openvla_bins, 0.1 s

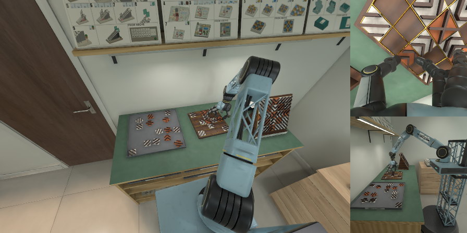R 415 0 1183, -1 69 72, -86 -38 35, 36, tips 0 -32 176, 30 113 166, 0 27 178, -30 113 166. Base. Head -14 47. Camera 920, 0 -68 -73

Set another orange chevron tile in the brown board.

128 126 126 128 128 128 69 128 128 128 128 128 128 128 128 128 128 128 128 128 128 128 128 128
